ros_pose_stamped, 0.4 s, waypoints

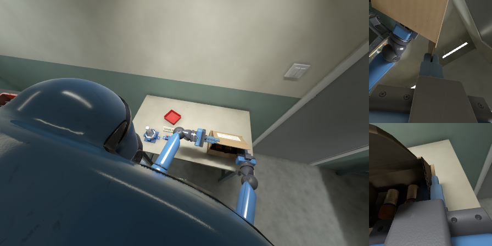R 545 -94 111, 89 36 -28, 38 -93 0, 7. L 439 57 208, 37 -93 0, 62 25 74, 2. Base. Camera 88 40 849, 45 31 -84, 57 -82 0
right_pose: {position: {x: 0.5447, y: -0.0936, z: 0.1114}, orientation: {x: -0.785, y: -0.152, z: -0.589, w: 0.117}}
right_gripper: {position: 0.0067}
left_pose: {position: {x: 0.4388, y: 0.0573, z: 0.2076}, orientation: {x: 0.601, y: 0.375, z: -0.125, w: 0.695}}
left_gripper: {position: 0.0020}
base: {forward: 0.0000, left: 0.0000, turn_left: 0.000}

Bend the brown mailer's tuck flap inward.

right_pose: {position: {x: 0.5447, y: -0.0938, z: 0.1078}, orientation: {x: -0.785, y: -0.152, z: -0.589, w: 0.117}}
right_gripper: {position: 0.0237}
left_pose: {position: {x: 0.4388, y: 0.0579, z: 0.2083}, orientation: {x: 0.599, y: 0.374, z: -0.122, w: 0.697}}
left_gripper: {position: 0.0005}
base: {forward: 0.0000, left: -0.0001, turn_left: 0.000}
